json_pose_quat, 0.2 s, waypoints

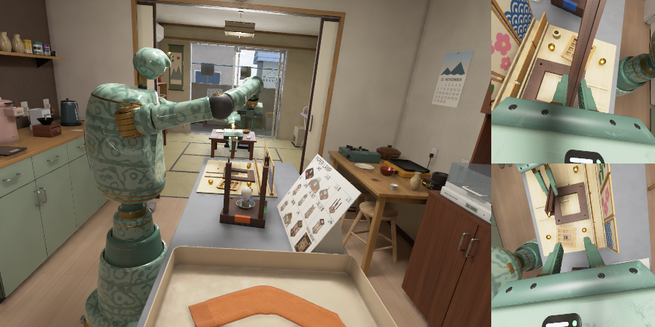R 535 26 1174, 3 38 -92, 99 -14 -2, 40. L 504 219 1006, -6 -68 -73, -99 11 -1, 19. Base. Camera 253 -1278 1405, 20 93 -30, 98 -19 7
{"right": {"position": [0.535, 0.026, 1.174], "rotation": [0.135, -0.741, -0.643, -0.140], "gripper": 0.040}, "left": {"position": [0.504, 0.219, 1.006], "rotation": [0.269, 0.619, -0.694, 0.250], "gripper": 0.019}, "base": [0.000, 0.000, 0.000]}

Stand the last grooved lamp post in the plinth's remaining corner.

{"right": {"position": [0.525, 0.077, 1.184], "rotation": [0.167, -0.720, -0.650, -0.179]}, "left": {"position": [0.525, 0.187, 1.037], "rotation": [0.346, 0.594, -0.652, 0.322], "gripper": 0.009}}
